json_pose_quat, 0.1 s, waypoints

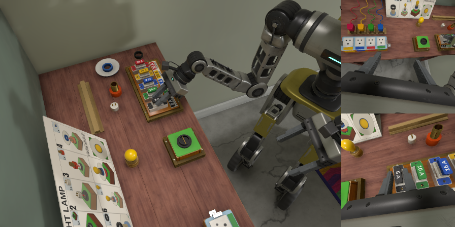R 415 -448 73, 66 -32 -68, -44 -90 0, 24. L 431 34 295, 49 -44 -75, -67 -74 0, 83. Base. Camera 867 30 966, -41 -37 -83, -67 74 0
{"right": {"position": [0.415, -0.448, 0.073], "rotation": [0.090, 0.893, -0.205, 0.390], "gripper": 0.024}, "left": {"position": [0.431, 0.034, 0.295], "rotation": [0.127, 0.875, -0.335, 0.327], "gripper": 0.083}, "base": [0.000, 0.000, 0.000]}

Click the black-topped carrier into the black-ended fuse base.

{"right": {"position": [0.415, -0.448, 0.085], "rotation": [0.090, 0.895, -0.201, 0.388], "gripper": 0.025}, "left": {"position": [0.431, 0.035, 0.294], "rotation": [0.125, 0.875, -0.335, 0.326]}}
